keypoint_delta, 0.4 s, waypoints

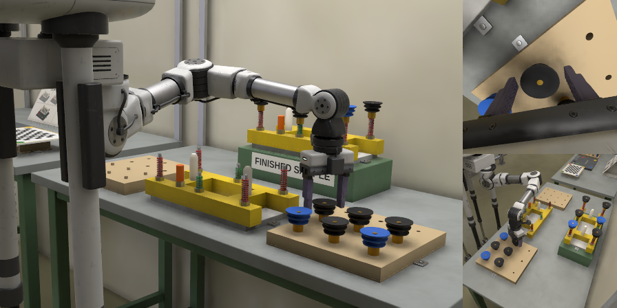R 216 371 1242, 0 100 0, 92 0 39, 74. Base. Camera 407, 0 21 98, 100 -2 0

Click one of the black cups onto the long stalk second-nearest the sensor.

R500500500537500515464500484 B500500500
